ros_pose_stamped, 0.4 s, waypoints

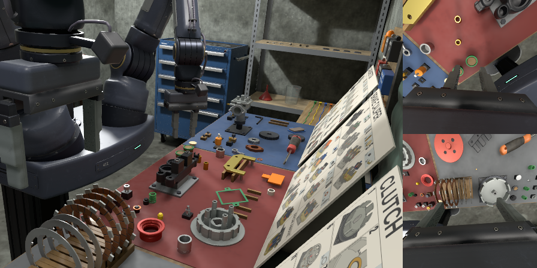R 378 -418 222, 0 0 -100, 1 -100 0, 110. L 290 121 73, 0 0 -100, -69 -72 0, 40. Base. Camera 687 -714 411, -36 87 -34, 91 40 8
right_pose: {position: {x: 0.3784, y: -0.4183, z: 0.2222}, orientation: {x: -1.000, y: -0.003, z: 0.001, w: 0.001}}
right_gripper: {position: 0.1100}
left_pose: {position: {x: 0.2898, y: 0.1206, z: 0.0735}, orientation: {x: -0.929, y: 0.371, z: 0.000, w: 0.000}}
left_gripper: {position: 0.0396}
base: {forward: 0.0000, left: 0.0000, turn_left: 0.000}

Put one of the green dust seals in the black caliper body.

right_pose: {position: {x: 0.3787, y: -0.4190, z: 0.2223}, orientation: {x: -1.000, y: -0.003, z: 0.001, w: 0.001}}
left_pose: {position: {x: 0.2863, y: 0.1127, z: 0.0450}, orientation: {x: -0.924, y: 0.383, z: 0.001, w: 0.000}}
base: {forward: 0.0001, left: 0.0000, turn_left: 0.000}
